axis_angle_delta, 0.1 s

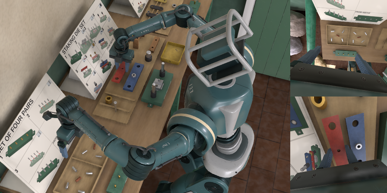R 553 -157 48, -1 0 -100, -99 -14 1, 40. L 412 436 282, 0 0 -100, 0 -100 0, 110. Base. Camera -191 1102 1608, 28 -57 -77, -89 -46 2

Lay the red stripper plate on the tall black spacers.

right position: -2.5 0.0 4.1; rotation: 0.71 0.60 -0.37 0.1; gripper: 0.0
left position: -0.1 0.0 0.0; rotation: 0.20 -0.91 0.37 0.1
base: 0.0 0.0 0.0
